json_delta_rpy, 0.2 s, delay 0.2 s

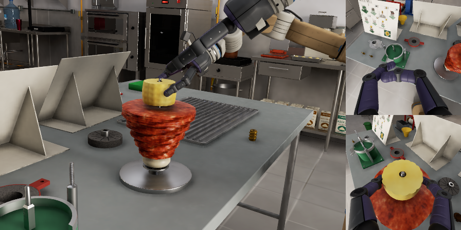R 634 -42 1089, 72 39 -58, 47 -88 -1, 79, tips 0 -50 146, 0 45 146. L 575 317 1202, 75 -6 -66, -7 -100 1, 0, tips 0 -29 105, 0 -25 146. Base. Camera 547 827 1267, 6 -96 -27, -100 -8 6

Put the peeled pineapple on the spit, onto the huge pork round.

{"right": {"position": {"x": 0.7, "y": 0.5, "z": -1.1}, "grip": 0.51, "thumb": {"thumb_x": 0.0, "thumb_y": -8.9, "thumb_z": 3.0}, "index": {"index_x": 0.0, "index_y": 10.3, "index_z": 5.9}}}
